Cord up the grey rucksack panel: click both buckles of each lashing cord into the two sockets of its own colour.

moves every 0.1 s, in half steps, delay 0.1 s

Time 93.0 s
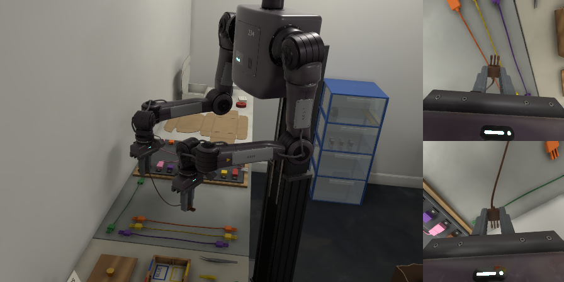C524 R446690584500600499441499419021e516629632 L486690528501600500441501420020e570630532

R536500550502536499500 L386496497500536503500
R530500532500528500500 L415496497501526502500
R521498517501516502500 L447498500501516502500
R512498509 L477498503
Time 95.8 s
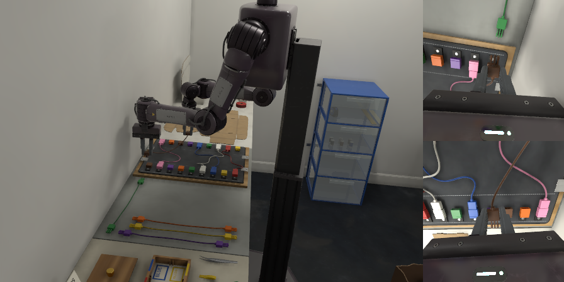C524 R481690682500600500400500504021e565630666 L442690625500600500400500504020e505625570

B500498491
hold
hold
hold
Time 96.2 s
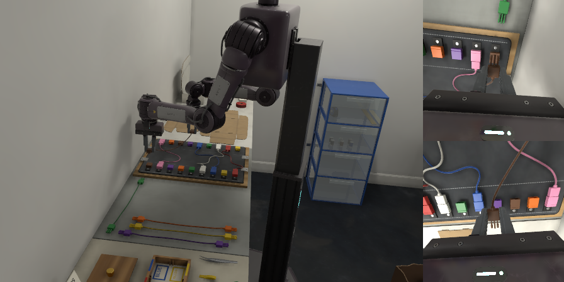C524 R485690686500600500400500508021e568630667 L443690630500600500400500508020e504625573

hold
hold
hold
R488510491 L503510510
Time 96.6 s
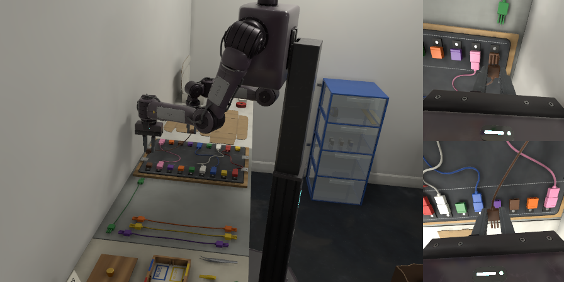C524 R485690686500600500400500508021e568630667 L443690630500600500400500507020e505625573

R471524482 L502524526500502500500
R452542471500502500500 L503542543
R439558464 L504556555501502502500
R451558472500502500500 L504558548501502502500
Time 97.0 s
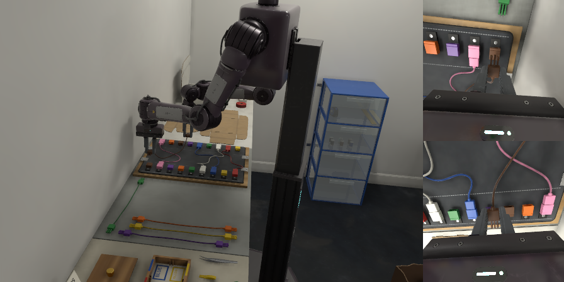C524 R478695682500600500400500508021e563630674 L443695636501600500400501508020e500624574

R469548483 L503548530
R489532489 L504530512
R501516494 L506516501
R502504496
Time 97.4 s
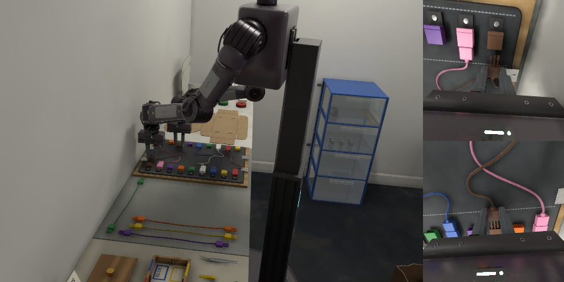C524 R470707678501600500400501509021e555629680 L443707643500600500400500509020e494620578

R500500497 L502500499
hold
hold
hold
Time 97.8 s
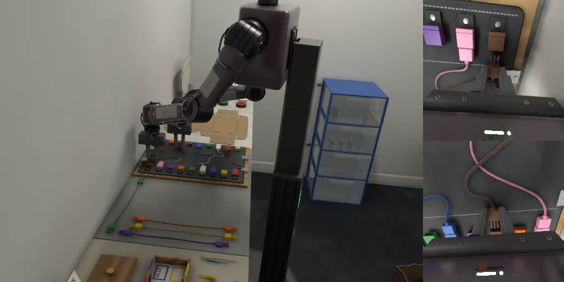C524 R470707678500600500400500509021e555629681 L443707643500600500400500509020e494620579

hold
L505496496
R502498496 L504496495
hold
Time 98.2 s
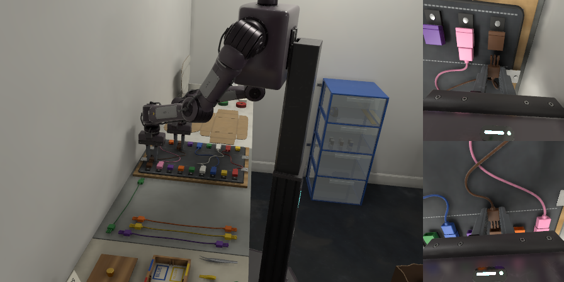C524 R470707678500600500400500509021e555629680 L443707643500600500400500509020e494620578

hold
hold
hold
R500498500501502502500 L502498499500502500500
R501498502 L502500496
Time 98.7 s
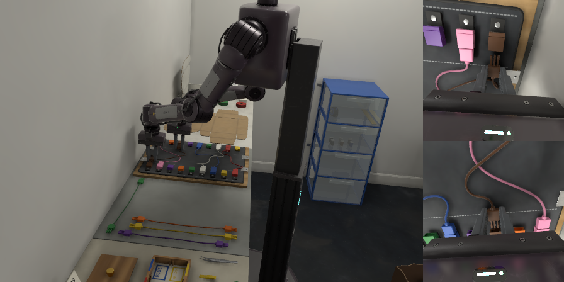C524 R470707677500600500400500509021e555629680 L443707643500600500400500509020e494620578

R503498508 L503500490
R503498513 L502500483
R502498519 L500498477
R503498523 L499498473
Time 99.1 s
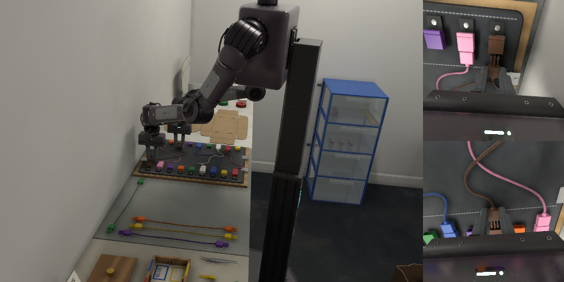C524 R470707679500600500400500510021e556629681 L443707641500600500401500510020e495621577

R504498525 L498498471
R504498525 L497498467
R505498524 L497498470
R505498529 L498498468
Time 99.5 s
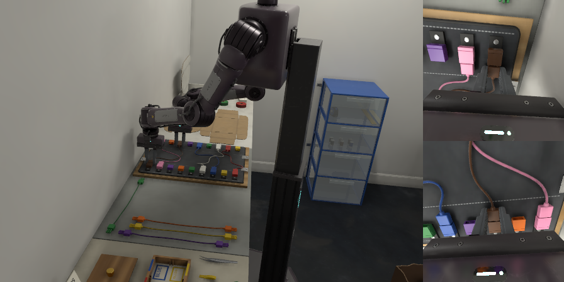C524 R471707684499600500400500510021e556629682 L443707636500600501401500510020e496622573

R506498534 L498498464
R505498536 L498498461
R505498536 L497498460
L496498462
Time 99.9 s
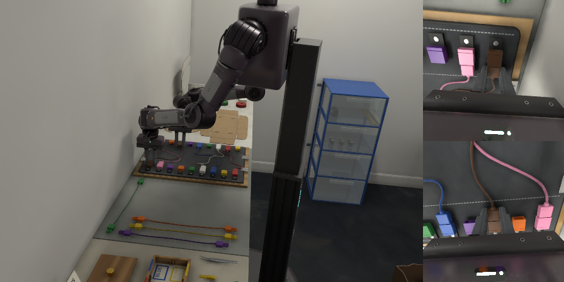C524 R471707684499600497400499509021e556629681 L443707636500600505401499511021e497623571

R505498526 L498498471
R502498516 L499498483
R501498504e491496515 L501498494
R501498494e490498510 L502496503
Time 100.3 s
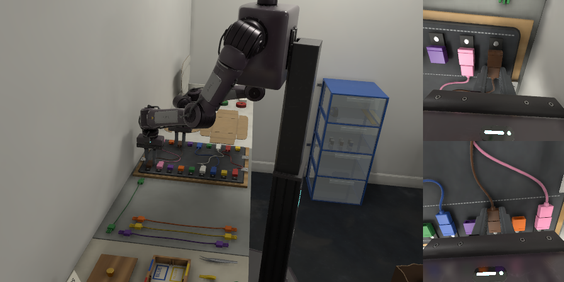C524 R471707684499600498400499509021e556629681 L443708636500600503401500510020e496622572

L501496504
R501496492
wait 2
R501496494 L501496502
R502498499502500499511 L502496499498500501511
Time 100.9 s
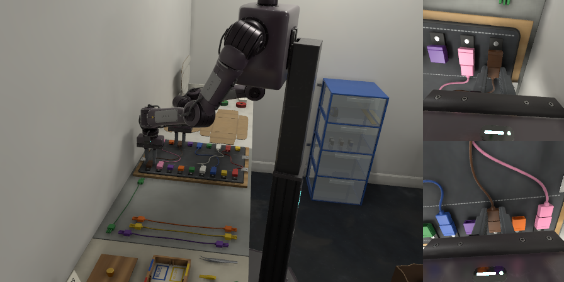C524 R471707684499600500400499510021e555628682 L443708636500600501400500510020e496622573

hold
hold
hold
hold
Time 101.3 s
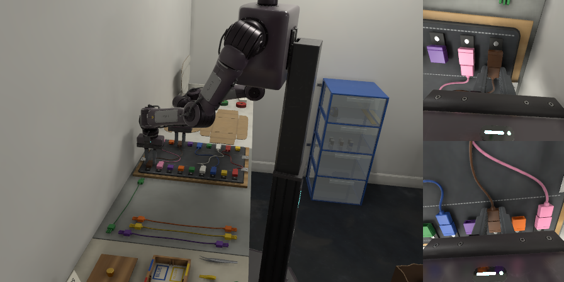C524 R471707684500600500400500510021e555628682 L443708636500600501400500510020e496622573

L502498499
R502494499 L502496499
R502478499 L502480499
R502460496 L505460496
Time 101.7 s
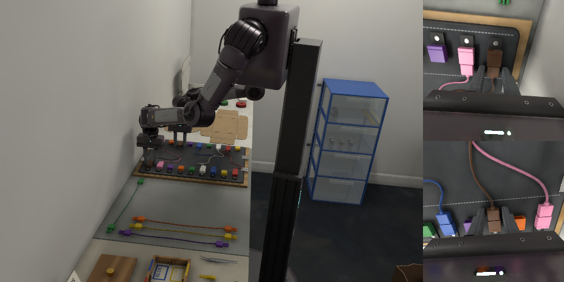C524 R471707684500600500400500510032e555628682 L443707636500600500400500510031e496622573

R501450494500498500500 L511450491500498500500
R496448488500492500500 L522450483500492500500
R486468475500482500500 L544468466500482500500
R476488463500474500500 L565488447500474500500
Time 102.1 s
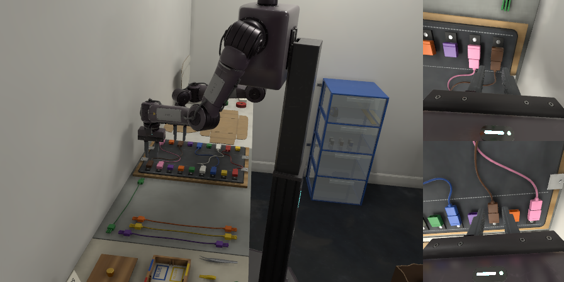C524 R470697683500600500400500507032e556629677 L445697635499600500400499507031e501625571

R470496455500468500500 L583500434499468498500
R467498450500464500500 L592502429499464498500
R467500447500462500500 L595502427500462500500
R467498447500462500500e450486508 L595500427500462500500
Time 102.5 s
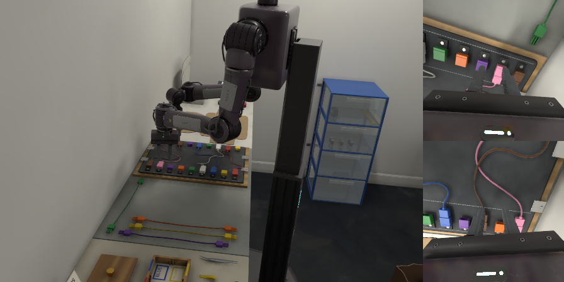C524 R464696674500600500401500484032e549628677 L462696622500600500401500484031e521630560

R467498447500462500500 L595500430500462500500
R467498450500464500500 L593502431500462500500
R468498452498464501500 L590502433500464500500
R471498456498468501500 L582500439499468498500
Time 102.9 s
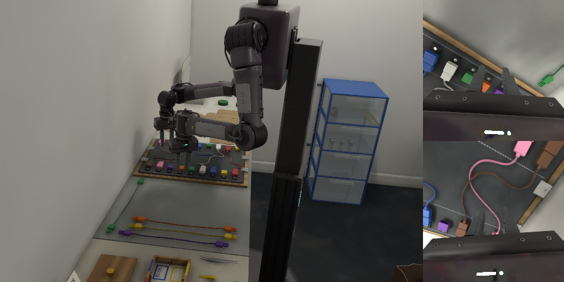C524 R456696662500600501410500456032e539625677 L483696606499600500410500456031e540626542

R480498467500476500500 L561500455500476497500
R488498481500486500500 L538500474500486500500
R497498492500494500500 L519500488500494500500
hold
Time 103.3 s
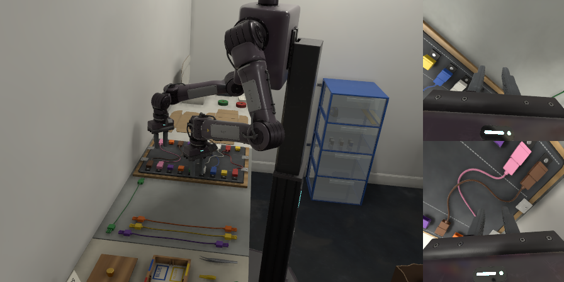C524 R451696655500600501420500440032e532622676 L496696596500600500420500440031e548618528

hold
hold
hold
hold
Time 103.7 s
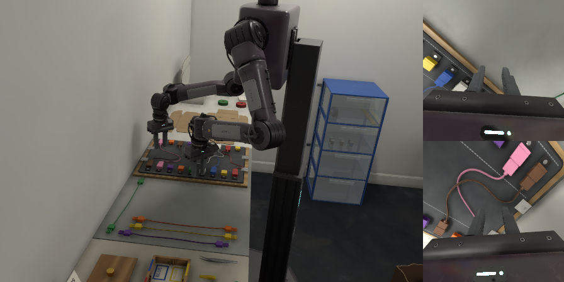C524 R451696654500600501421500439032e531622676 L497696595500600500421500439031e549618528

R501500502
L501502502
hold
hold
hold
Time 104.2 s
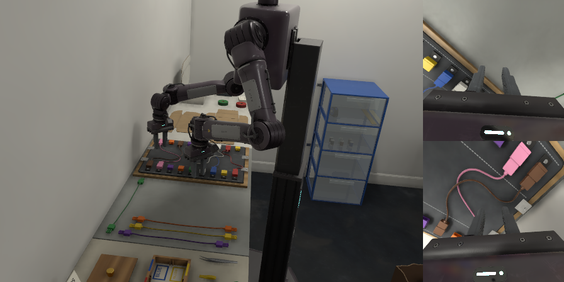C524 R451696655500600501421500439032e531622676 L496697595500600500421501439031e549618528

B500501503
B500502510
R503498500 B501503521
B501505532
B502508543
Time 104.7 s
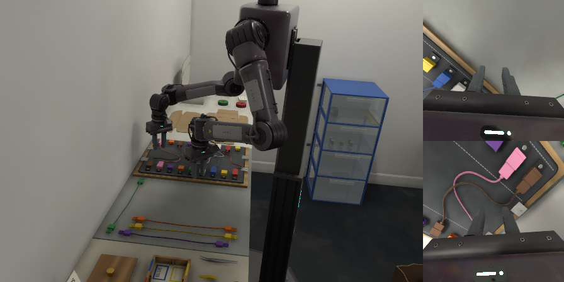C524 R449696651500600500423500437032e529622674 L497696593500600500422500437031e551618527

B502510552
B502511559
B502511566
B502512571
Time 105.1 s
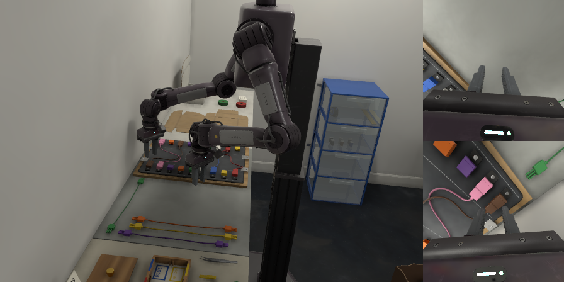C524 R442696629500600500433500426032e518622665 L498697579500600500433500426031e562618523

B502513575
B502514576
B502513577
B502513576
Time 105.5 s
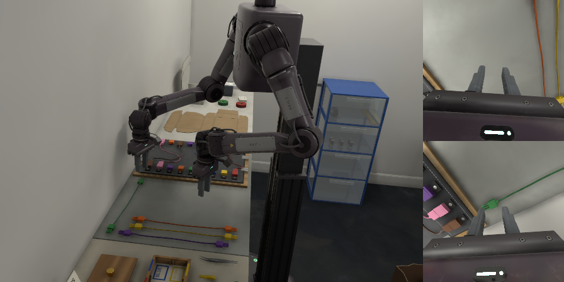C524 R439696596500600500452500412032e504622648 L504696560500600501452500412031e579618519

B502513573
B502512568
B502511562
B502509555
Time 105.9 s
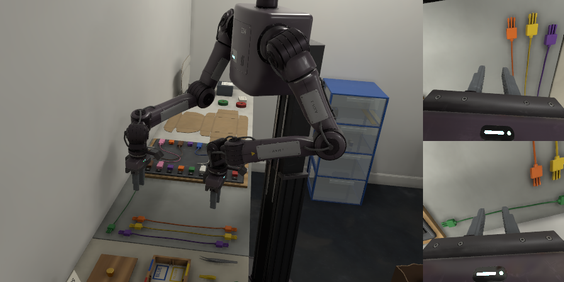C524 R443696563500600501473501404032e494622629 L515697543500600501473501404031e597618520

B501508546
B501506536
B501505526
B501503516
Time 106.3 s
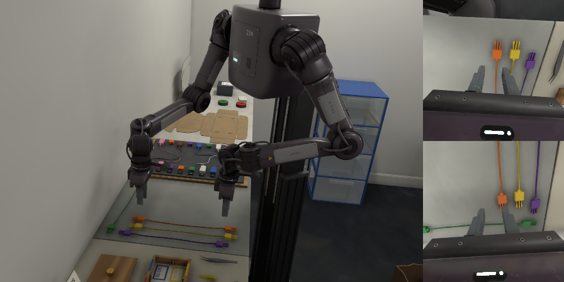C524 R449696543500600501487501401032e491622615 L523697534500600501487501401031e608618523

hold
hold
hold
hold
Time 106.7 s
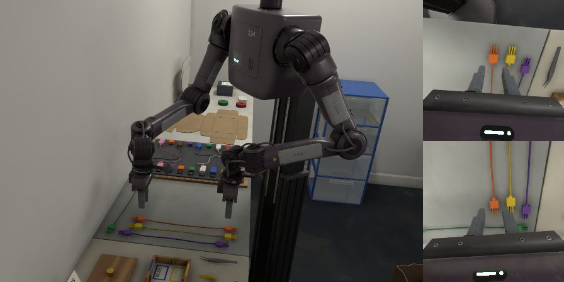C524 R451696539500600501490501401032e490622613 L525697532500600501490501401031e610618524

hold
hold
R498512501 L503512500
R496528501 L501528502
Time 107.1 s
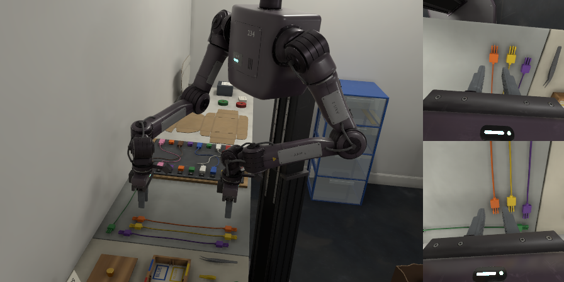C524 R451696539500600500490500401032e490622613 L525697532500600501490501401031e610618524

R494548499 L501546502
R494562499 L504560502500498500500
R496556501498498501500 L504556499
R500540500 L503542500498498501500
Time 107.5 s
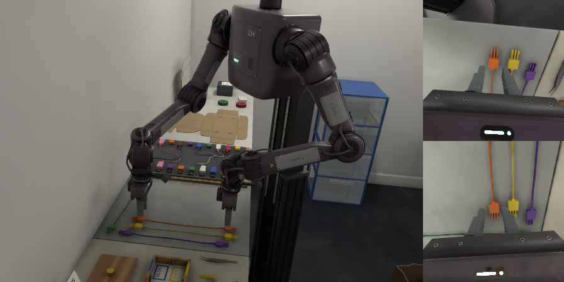C524 R449706539500600501490501401032e486620611 L525706532500600501490501400031e607619518

R501524502 L502524503
R502514503 L502512503
hold
L501500502
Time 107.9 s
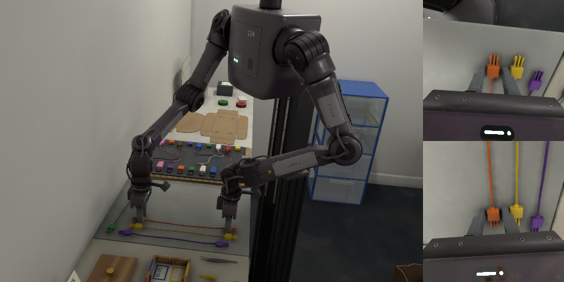C524 R449713539499600500491500400032e485619609 L526713532500600500491500400031e605619515

R500498503500500500468 L501500502500500500468
hold
hold
hold
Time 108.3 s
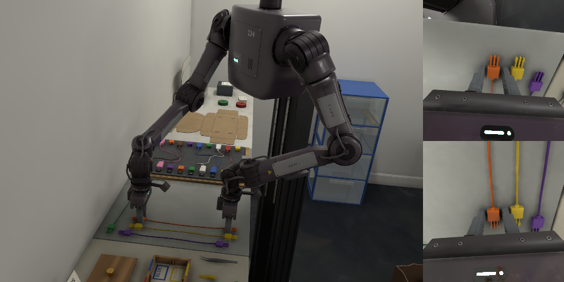C524 R449713539499600500491500400031e485619609 L526713532500600500491500400031e605619515

hold
hold
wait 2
R501478502 L501478502
R501454502500502500500 L500454503500502500500
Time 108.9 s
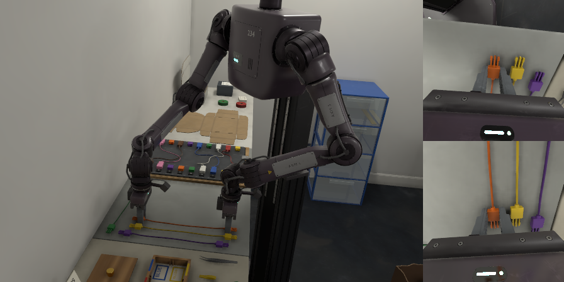C524 R449713539499600500491500400021e485619609 L526713532500600500491500400020e605619515

R502426509499506498500 L496428508500506500500
R500408520499510498500 L491408515500510500500
R495416542500522500500 L480414523499524498500
R490438563502536499500 L470436533499538498500
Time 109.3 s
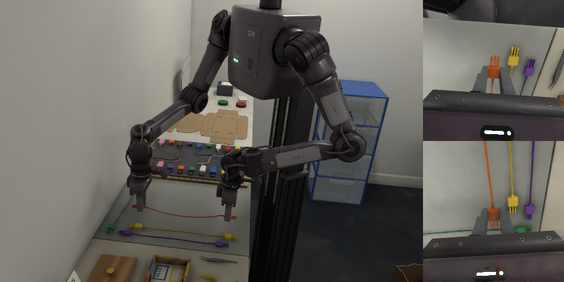C524 R449698540500600499487499401021e490623614 L524698533499600501487500401020e609618521

R485468579502546499500e545520529 L459466542499546498500
R483490586502552499500e538516534 L455490547500550500500
R483500589502554499500 L457500549500552500500
R485500585500552500500 L459500549500552500500
